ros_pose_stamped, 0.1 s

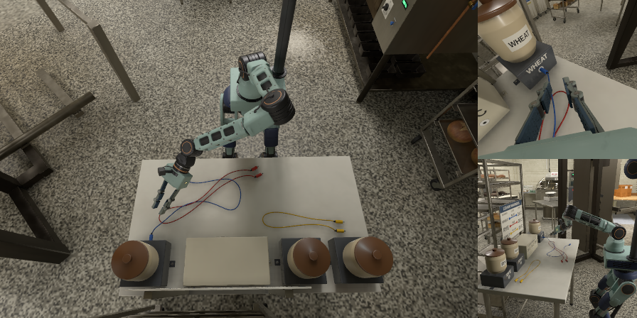R 592 -386 97, 63 -52 -57, -64 -77 -1, 29. Base. Camera 883 -57 1092, -45 -1 -89, 1 100 -2
pose: {position: {x: 0.5923, y: -0.3861, z: 0.0972}, orientation: {x: 0.834, y: -0.303, z: 0.435, w: 0.154}}
gripper: {position: 0.0289}
base: {forward: 0.0000, left: 0.0000, turn_left: 0.000}

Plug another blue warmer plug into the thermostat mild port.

pose: {position: {x: 0.5715, y: -0.3709, z: 0.0959}, orientation: {x: 0.806, y: -0.373, z: 0.417, w: 0.193}}
base: {forward: 0.0002, left: -0.0001, turn_left: 0.000}
